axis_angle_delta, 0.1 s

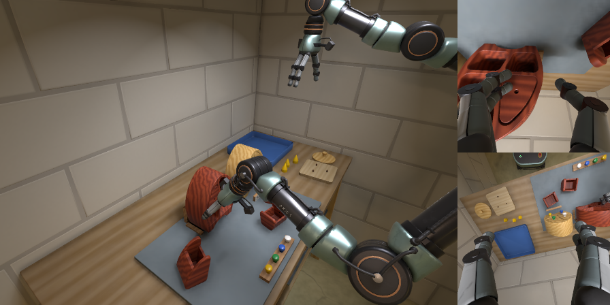R 623 19 1349, 0 0 -100, 0 100 0, 126, tips 0 -75 146, 12 74 147, -12 74 147. L 613 450 1000, 55 12 -82, -22 98 0, 70, tips 0 44 145, 12 -43 146, -12 -43 146. Base. Camera 146 812 1520, 66 -59 -47, -66 -75 1

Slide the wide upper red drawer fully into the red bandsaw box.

right position: 0.0 0.0 0.0; rotation: 0.65 -0.76 0.03 0.1
left position: -1.9 -0.4 0.0; gripper: 7.3; thumb: 0.0 0.3 0.0; index: 0.0 -0.2 0.0; middle: 0.0 -0.2 0.0
